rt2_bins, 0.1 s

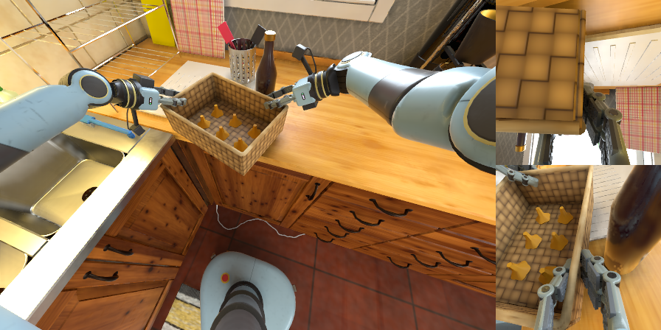R 578 102 96, 5 82 -57, 98 -14 -11, 5. L 506 367 98, 78 -26 -57, 31 95 0, 5. Camera 138 23 426, 52 17 -84, 32 -95 0

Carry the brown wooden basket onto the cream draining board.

0 128 128 127 128 128 128 254 128 128 127 128 128 128 254
